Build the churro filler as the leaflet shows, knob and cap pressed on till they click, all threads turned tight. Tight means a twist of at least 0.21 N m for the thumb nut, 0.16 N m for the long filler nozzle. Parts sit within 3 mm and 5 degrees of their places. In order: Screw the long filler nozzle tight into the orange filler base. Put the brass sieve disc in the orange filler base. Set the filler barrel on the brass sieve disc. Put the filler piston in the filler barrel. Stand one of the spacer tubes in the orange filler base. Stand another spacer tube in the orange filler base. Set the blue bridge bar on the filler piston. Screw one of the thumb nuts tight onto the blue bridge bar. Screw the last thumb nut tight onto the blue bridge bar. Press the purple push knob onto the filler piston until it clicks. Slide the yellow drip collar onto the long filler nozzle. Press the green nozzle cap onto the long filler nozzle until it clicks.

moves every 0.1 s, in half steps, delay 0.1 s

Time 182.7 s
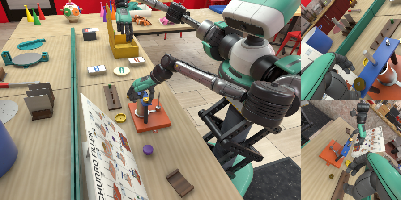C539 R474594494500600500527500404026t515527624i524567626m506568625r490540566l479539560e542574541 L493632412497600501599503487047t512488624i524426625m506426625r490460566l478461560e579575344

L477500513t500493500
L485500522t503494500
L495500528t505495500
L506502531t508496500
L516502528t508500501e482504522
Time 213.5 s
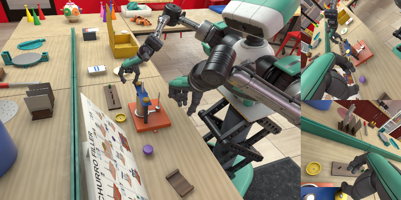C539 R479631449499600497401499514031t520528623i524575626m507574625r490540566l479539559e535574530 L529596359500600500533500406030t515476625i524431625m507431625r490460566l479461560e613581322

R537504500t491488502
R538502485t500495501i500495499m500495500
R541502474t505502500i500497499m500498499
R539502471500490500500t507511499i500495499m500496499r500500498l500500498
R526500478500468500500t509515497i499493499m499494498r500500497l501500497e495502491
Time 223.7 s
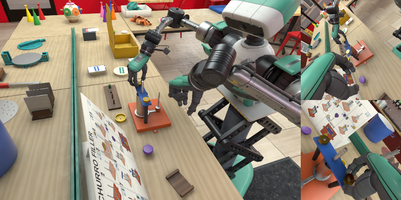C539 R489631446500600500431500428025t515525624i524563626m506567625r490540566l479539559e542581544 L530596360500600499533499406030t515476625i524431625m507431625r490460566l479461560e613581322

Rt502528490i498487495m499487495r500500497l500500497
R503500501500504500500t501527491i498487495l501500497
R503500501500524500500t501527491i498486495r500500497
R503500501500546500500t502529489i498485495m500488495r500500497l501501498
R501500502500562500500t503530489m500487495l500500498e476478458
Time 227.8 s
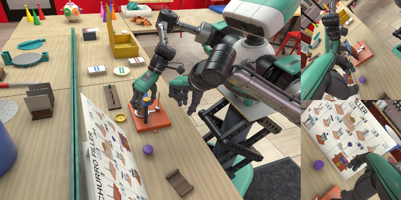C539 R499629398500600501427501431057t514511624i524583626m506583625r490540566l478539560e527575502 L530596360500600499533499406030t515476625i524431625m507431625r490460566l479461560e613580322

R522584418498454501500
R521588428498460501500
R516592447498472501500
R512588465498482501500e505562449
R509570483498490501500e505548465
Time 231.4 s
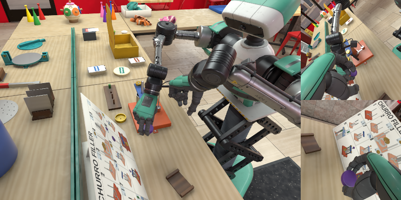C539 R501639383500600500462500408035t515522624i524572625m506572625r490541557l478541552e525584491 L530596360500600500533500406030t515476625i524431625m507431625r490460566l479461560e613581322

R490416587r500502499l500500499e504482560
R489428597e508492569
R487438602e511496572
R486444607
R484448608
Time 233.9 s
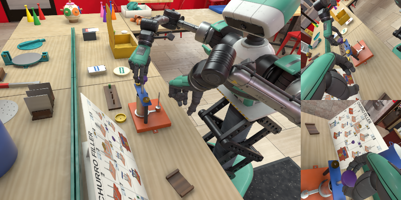C539 R494615430501600499462500408035t515522624i524572625m506572625r490543556l478542551e535581533 L529596360500600499533499406030t515476625i524431625m507431625r490460566l479461560e613580322

hold
hold
Rt503534488i498481494m500484494
Rt506549476i497472490m500476490r500500501l501500501
R503508501t507553472i496470489m500474488
R503514501t508554471i495469488m499472488
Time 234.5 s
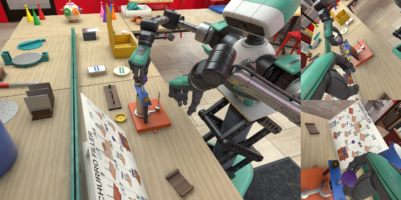C539 R495615430501600499462500408035t514522624i525571625m506572625r490543556l478542551e535581533 L530596360500600499533499406030t515476625i524431625m507431625r490460566l479461560e613580322

R504522502r500500499
R504530502l500500499
R503536501
R503538501
R501540502
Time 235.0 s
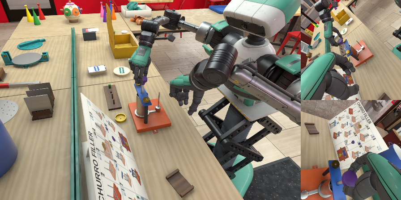C539 R495616430500600498462498408035t514522624i519572625m506572624r490543556l478542551e535581533 L530595360500600499533499406030t515476625i524431625m507431625r490460566l479461560e613580322

hold
hold
hold
R502528503t507549476i502472491m499476490
R502518503t505536487i501479494m499483494
R501508502t501513498i499493499m500494499
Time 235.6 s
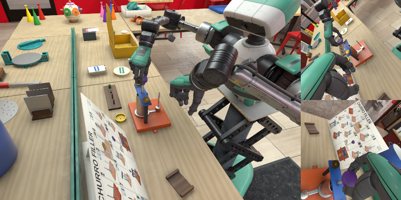C539 R495616430500600499461499408035t515522624i523571625m506572624r490543556l478542551e535581533 L530596360500600499533499406030t515476625i524431625m507431625r490460566l479461560e613580322

R501498502t499499500i497500500m501500500
R504498502t499499500i498501500m501501500
Rt500499500i499502500m501502500
Ri499502500m500502500
Rt500495499i499506500m500506500r500499501l500499501
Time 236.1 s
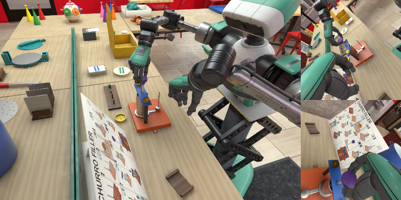C539 R495615430501600500462500408041t514518625i520574625m506574625r490543556l478542551e535581533 L529596360500600499533499406030t515476625i524431625m507431625r490460566l479461560e613580322

R503500501t501490499i501513500m500512500r500499502l501497503
Rt501493500i502509500m500508500r500498506l500499504
Rt501498500i502503499m500502500r500499504l500499503
Ri503498500r500499506l500500506
Ri502497500m500498500r500499505
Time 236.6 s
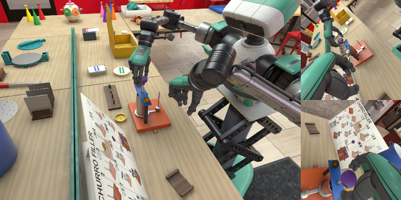C539 R494615430501600499462500408057t515511624i522584625m506583625r490541561l478539555e535581533 L529596360500600499533499406030t515476625i524431625m507431625r490460566l479461560e613580322

hold
R503498501
R503486501r500500501l501500501
R497472499499500498500t500497500i500503500m500503500
R475458496495500491500t500494500i500507500m500507500e481488458
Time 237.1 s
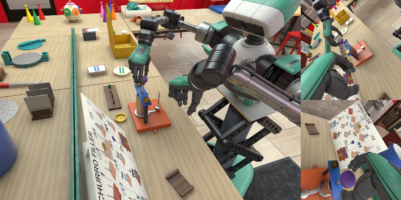C539 R494613430501600499462500408055t515512624i523581625m506582625r490540566l479539560e535581533 L529596360500600499533499406030t515476625i524431625m507431625r490460566l479461560e613580322

R449458492493500483500
R420492489490500475500
R407540487489500472500
R415582489489500474500
R436604493491500480500
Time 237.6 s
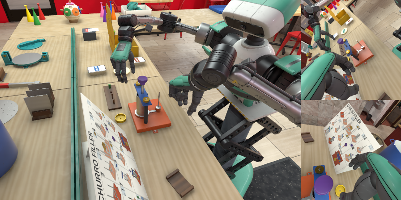C539 R477612427520598492462500408067t515506624i523588625m506589625r490540566l479539560e530582523 L530596360500600499533499406030t515476625i524431625m507431625r490460566l479461560e613580322

R459616496494500485500e477558432
R473622497495502491500e481558439
R486624499498502497500e488560447
R495622499499500498500e493562448
R501616502e495560452
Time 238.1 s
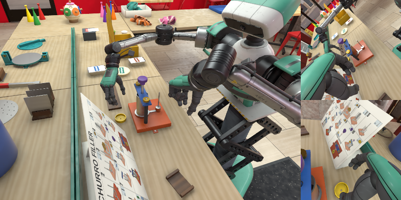C539 R468642426530595488462501408068t515506624i523588625m506589625r490540566l479539560e526595514 L529595360500600499533499406030t515476625i524431625m507431625r490460566l479461560e613581322

R504606502e497556451
R504578502e499542454
R505546501
R505522501
hold
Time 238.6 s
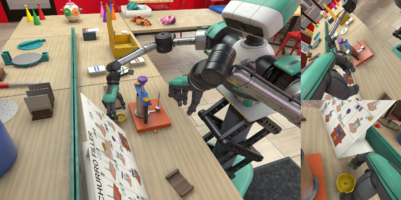C539 R467663426531594488462500407068t515506624i523588625m506589625r490540566l479539560e526605511 L529596360500600499533499406030t515476625i524431625m507431625r490460566l479461560e613581322

hold
hold
R507512505
R506524506
R506534506
R506530503t500505500i500497500m500497500
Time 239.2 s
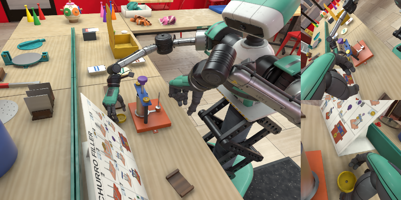C539 R467666426530595488462500407068t515506624i523588625m506589625r490540566l479539560e526607510 L530596360500600499533499406030t515476625i524431625m507431625r490460566l479461560e613581322

R506520503t500507500i500495500m500495500
R505506501t500507500i500495500m500495500
R506502503500500500500t500505500i500495500m500495500
Rt500504500i500495500
Rt500504500i500495500m500495500
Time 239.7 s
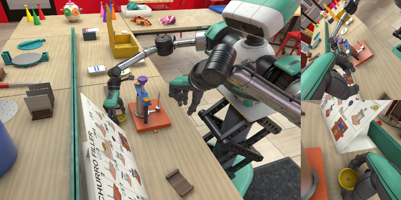C539 R467670426530594487462500407055t515514624i523582625m507584625r490540566l479539560e527609510 L530596360500600499533499406030t515476625i524431625m507431625r490460566l479461560e613581322

Rt500499500i501500500
Ri500501500m499495500
hold
Rm500496500
Rt500506500i500497500m500499500l500500499
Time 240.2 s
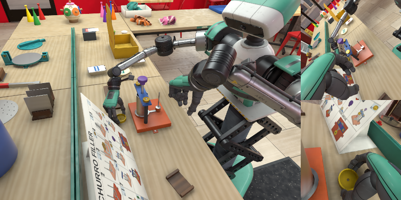C539 R467670426530594487462500407054t515512624i523582625m507580625r490540566l479539560e527609510 L530596360500600499533499406030t515476625i524431625m507431625r490460566l479461560e613581322

Rt501512500i500494500m500497500r500500497l500500497
R506490503t501516498i500493499m499494499
R506472503r500500497l501500497
R504442502t500514498i499492499m500492499r500500497l501501498
R504416502r500500497l501501498e490468475
R505396501r500500497l500500498e490458475
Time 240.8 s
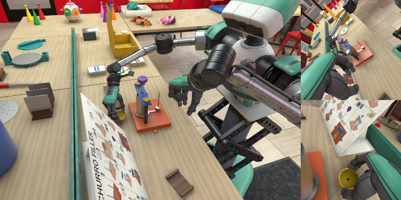C539 R467662426530594487462500407050t515516624i524580625m506580625r490540562l479540556e526607511 L529596360500600499533499406030t515476625i524431625m507431625r490460566l479461560e613581322

R505386501e491456473
R506382503500502500500t501514498r500500497l500500498e493456472
R509384504500504500500e494458473
R515384505500512500500e498456485
R525388507502518499500r499501499l500501498
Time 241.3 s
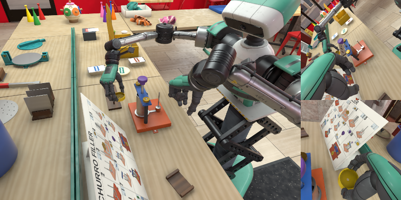C539 R468633427530595486460499408050t515515624i524580625m507580625r491540558l479540553e526594514 L529596360500600499533499406030t515476625i524431625m507431625r490460566l479461560e613581322

R537390511502532499500
R550400515500546500500
R561420518500560500500r500501499l500501499
R571442519500568500500e529452546
R575464519502574499500
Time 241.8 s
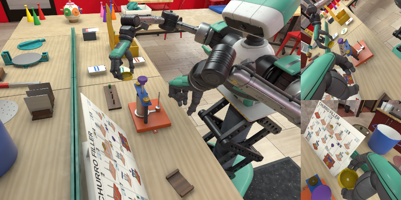C539 R479608429523595477428500430050t515515624i524580625m507580625r490541557l478542551e532581528 L529596360500600500533499406030t515476625i524431625m507431625r490460566l479461560e613581322

R574478517499576498500r500502499
R574486517499576498500
R574488517501576497500
R574490517502578499500e496456465
R575498514502578499500e490452450
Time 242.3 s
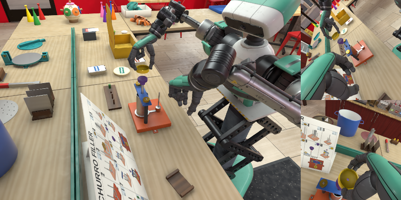C539 R496602433503594467401500490050t515515624i524580625m507580625r490543556l478542550e540571537 L529596360500600499533499406030t515476625i524431625m507431625r490460566l479461560e613581322

R575518514502574499500e483460438
R572544514501568497500e478470430
R560576512501556497500
R546598508501540497500
R530608504502524496500
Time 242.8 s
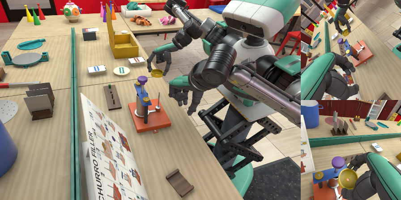C539 R512612437484594470411500546050t515515624i524580625m507580625r490543556l478542550e539561526 L530596360500600499533499406030t515476625i524431625m507431625r490460566l479461560e613581322

R517598502502514499500e468532461
R510572501e478526474
R507544500
R505522501
hold
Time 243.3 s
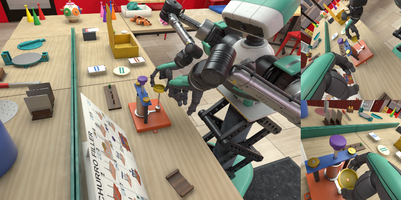C539 R515631437482594472416500554050t515515624i524580625m507580625r490543556l478542550e533566519 L529596360500600499533499406030t515476625i524431625m507431625r490460566l479461560e613581322

hold
hold
R503504498502500496500
R503508498504500495500
R506510499504500495500
R506510499505500497500
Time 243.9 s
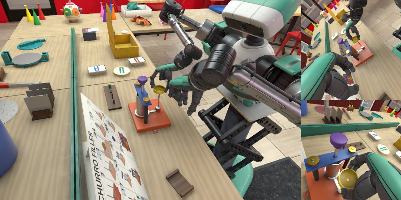C539 R515632437484595474416500554050t515515624i524580625m507580625r490543556l478542550e532567518 L530596360500600499533499406030t515476625i524431625m507431625r490460566l479461560e613581322

R504512500
R504514500
R503514501
R503512501
R503508501
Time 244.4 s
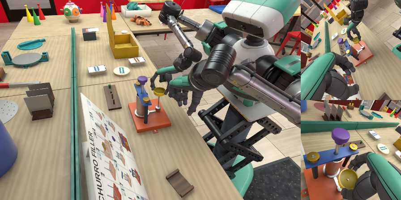C539 R515635437485596476416500554050t515515624i524580625m507580625r490543556l478542550e531568516 L529596360500600499533499406030t515476625i524431625m507431625r490460566l479461560e613581322

hold
hold
hold
R504508500
R504518500
R504532500
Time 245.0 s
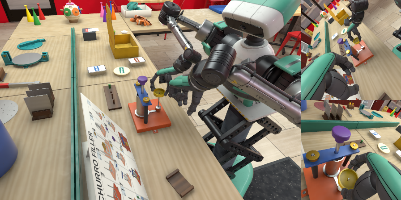C539 R515637437485596476416500554050t515515624i524580625m507580625r490543556l478542550e531569516 L530596360500600499533499406030t515476625i524431625m507431625r490460566l479461560e613581322

R504544500e488522484
R504558500e486524480
R504566500
R504562500498500501500
R504552500
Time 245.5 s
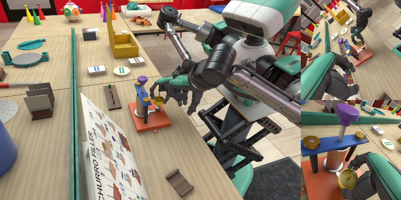C539 R515650436485596476416500554050t515515624i524580625m507580625r490543556l478542550e529573512 L529596360500600499533499406030t515476625i524431625m507431625r490460566l479461560e613581322

R504536500
R504524500
hold
R503506501
hold
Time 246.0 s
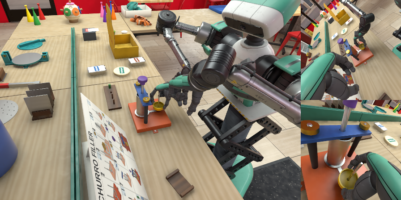C539 R515657436485596476416500554050t515515624i524580625m507580625r490543556l478542550e527578510 L529596360500600499533499406030t515476625i524431625m507431625r490460566l479461560e613581322

hold
Rt501511499i499494500m500494499
Rt500504500i500498500m500498500
Rt500499500i500501500m500501500
Rt500499500i500501500
Rt500498500i500502500m500502500
Rt500498500i500502500m500502500
Rt500495500i500504500m500505500r500499501l500499501
Ri500503500m500503500r500499502l501497503
R504500500r500498506l500499504
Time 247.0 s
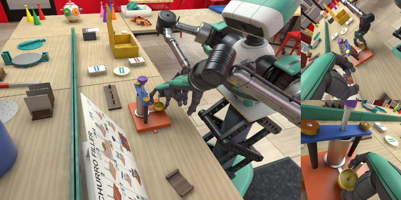C539 R515657436485596476416500554060t515510624i524584625m507585625r490542556l478541551e527578510 L529596360500600499533499406030t515476625i524431625m507431625r490460566l479461560e613581322

R504490500r500499504l500499503
R503476501r500497504l500499505
R500450504r500498503l501499504e509476511
R500424507502500499500r500499503l501500504e515466522
R496404516502498499500e522462538
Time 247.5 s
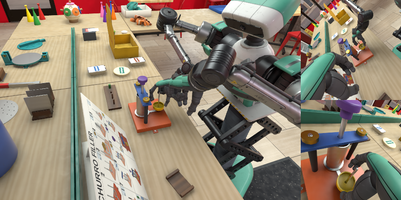C539 R515650437485596476416500554062t515508624i524585625m507586625r490539563l479539558e528575512 L529596360500600499533499406030t515476625i524431625m507431625r490460566l479461560e613581322

R486398529503498498500t500502500i500498500m500498500r500501503e526466554
R472418551507494496500t500507500i500493500m500493500e531484570
R456442572509492495500t500512500i500488500m500488500e536500583
R446478586510492494500t500512500i500488500m500488500
R439508590510492494500t500510500i500493500m500490500
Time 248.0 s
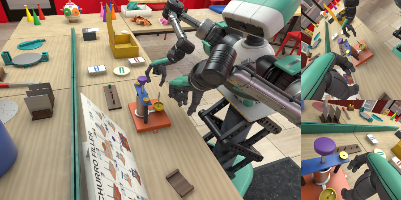C539 R508629449489597480413500550045t515517624i524576625m507576625r490540566l479539559e537568529 L529596360500600500533500406030t515476625i524431625m507431625r490460566l479461560e613581322

R428524583510490494500t500503500i500495500
R419526576511490496500t500503500i500497500m500497500
R411524570511492496500t500501500i500499500e505518513
R406524561510494497500t501506499i500497499m500496499r500500498l500500499
R400522555511494498500t500501500i500499500m500499500r499500500l500499500
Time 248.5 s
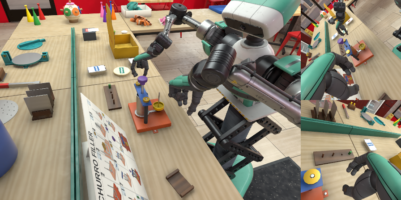C539 R487635469496599488410501543030t515524624i524569625m507569625r490540566l479539559e545577546 L530596360500600499533499406030t515476625i524431625m507431625r490460566l479461560e613581322

R399520549509492499500t500501500m500501500
R396522544508492498500m500502500r500500501l500500501
R397526541508494498500
R399538537508494498500e452502440
R407550535507494500500e450506434
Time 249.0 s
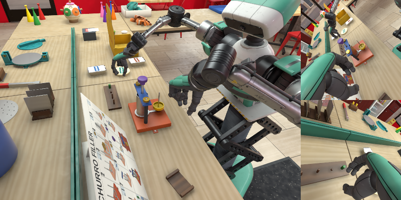C539 R460641482500600496407501537028t515525624i524568625m507568625r490540566l478539560e543579544 L529596360500600499533499406030t515476625i524431625m507431625r490460566l479461560e613581322

R425562527505496501500
R448574518504498500500
R473564509503498501500
R492546502
R502524496
